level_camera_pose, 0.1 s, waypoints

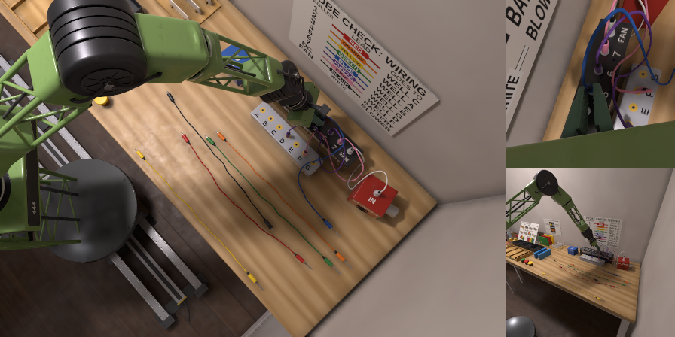R 171 1080 322, 56 81 -17, -29 0 -96, 11. Camera 1188, -3 99 17, 100 3 0
R543770331556581483471500404011

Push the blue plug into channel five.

R543775331556581483471500404000
